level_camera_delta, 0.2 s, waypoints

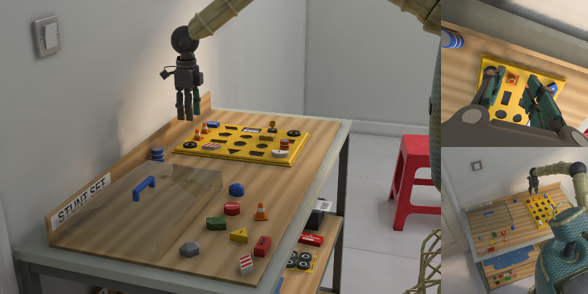R -119 599 1753, 0 100 0, 34 0 94, 46. Camera 1512, -1 38 92, 100 3 0

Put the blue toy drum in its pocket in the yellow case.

R469499447500500500500
